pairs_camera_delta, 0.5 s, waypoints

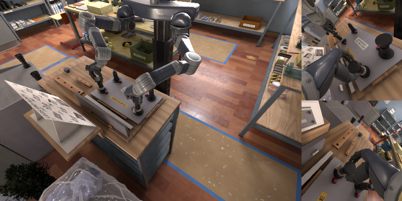R -349 -143 959, 3 67 74, -85 -37 37, 42, tips 14 17 124, 24 74 125, 6 73 125, -10 42 56, -22 42 51. L -80 -3 819, 4 66 75, 69 52 -50, 41, tips 15 -18 124, 24 -75 126, 6 -74 125, -10 -43 56, -22 -42 51. Base. Camera 1605, -4 -67 -75

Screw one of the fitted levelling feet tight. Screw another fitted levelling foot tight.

R: position x=-1 y=+0 z=-1 rotation rx=-0.5 ry=-11.4 rz=-12.8 grip=+11 thumb thumb_x=+0 thumb_y=-6 thumb_z=+0 index index_x=+0 index_y=+6 index_z=+0 middle middle_x=+0 middle_y=+6 middle_z=+0 ring ring_x=+0 ring_y=+0 ring_z=+0 little little_x=+1 little_y=+0 little_z=+0 | L: position x=+1 y=+1 z=+0 rotation rx=-1.0 ry=-10.4 rz=-12.1 grip=+11 thumb thumb_x=+0 thumb_y=+6 thumb_z=+0 index index_x=+0 index_y=-6 index_z=+0 middle middle_x=+0 middle_y=-6 middle_z=+0 ring ring_x=+0 ring_y=+0 ring_z=+1 little little_x=+1 little_y=+0 little_z=+1 | base forward=+0 left=+0 turn_left=+0.0
